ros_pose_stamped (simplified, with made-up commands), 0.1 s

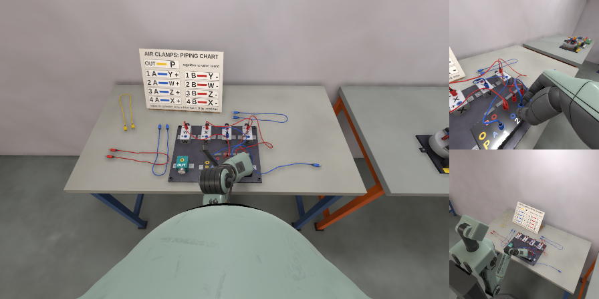R 499 -24 122, 43 24 -87, 42 -91 -4, 0, tips 21 44 149, 21 71 151, 8 54 75, -13 52 67. Base. Head 0 56. Camera 101 0 811, 56 0 -83, 0 -100 0
pose: {position: {x: 0.4991, y: -0.0239, z: 0.1224}, orientation: {x: -0.946, y: -0.200, z: -0.245, w: 0.074}}
gripper: {position: 0.0000}
thumb: {thumb_x: 0.0213, thumb_y: 0.0436, thumb_z: 0.1486}
index: {index_x: 0.0212, index_y: 0.0709, index_z: 0.1509}
middle: {middle_x: 0.0084, middle_y: 0.0540, middle_z: 0.0752}
ring: {ring_x: -0.0134, ring_y: 0.0519, ring_z: 0.0673}
base: {forward: 0.0000, left: 0.0000, turn_left: 0.000}
head: {pan: 0.001, tilt: 0.977}

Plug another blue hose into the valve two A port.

pose: {position: {x: 0.4994, y: -0.0239, z: 0.1225}, orientation: {x: -0.946, y: -0.200, z: -0.245, w: 0.074}}
thumb: {thumb_x: 0.0203, thumb_y: 0.0526, thumb_z: 0.1456}
index: {index_x: 0.0234, index_y: 0.0607, index_z: 0.1475}
middle: {middle_x: 0.0084, middle_y: 0.0541, middle_z: 0.0752}
base: {forward: 0.0001, left: 0.0000, turn_left: 0.000}
